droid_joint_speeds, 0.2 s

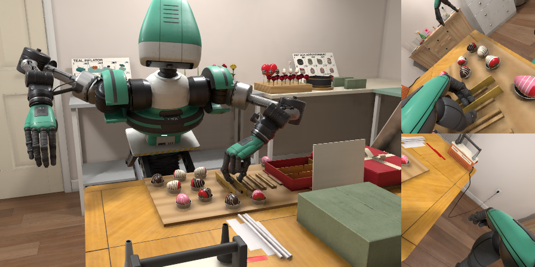R joints 68 127 -44 130 106 -47 15, 427 -416 134, 0 0 -100, 100 0 0, 96, tips 15 -12 123, 21 106 124, 4 106 125, -13 107 122, -28 104 102. L joints 89 49 -67 99 109 -70 -49, 535 87 33, 0 -9 -100, 4 100 -9, 14, tips 15 -33 124, 23 -61 125, 6 -61 125, -10 -40 66, -22 -39 59. Torso joints 101. Base. Camera 1442 -349 435, -91 33 -25, 34 94 -1

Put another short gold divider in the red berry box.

[0.00, 0.00, 0.00, 0.00, 0.00, 0.00, 0.00, 0.00, 0.000, 0.000, 0.000, 0.000, 0.000, 0.000, 0.000, 0.000, 0.000, 0.000, 0.000, 0.000, 0.000, 0.000, 0.000, 0.00, 0.00, 0.00, 0.00, 0.00, 0.00, 0.00, 0.93, 0.000, -0.021, 0.000, 0.000, 0.020, 0.000, 0.000, 0.018, 0.000, 0.000, 0.000, 0.000, 0.000, 0.000, 0.000, 0.000, 0.000, 0.000, 0.00]
